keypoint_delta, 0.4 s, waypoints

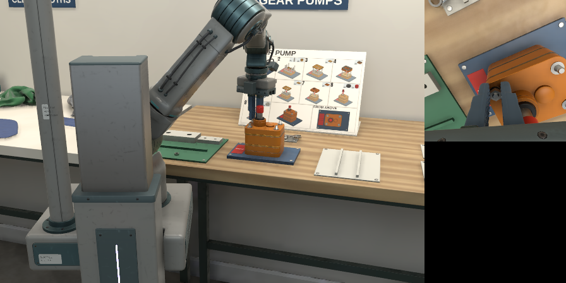R 129 389 1444, 0 100 0, 79 0 -61, 13. Camera 492, 0 31 95, 100 1 0

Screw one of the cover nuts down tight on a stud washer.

R495499503480501467519501532
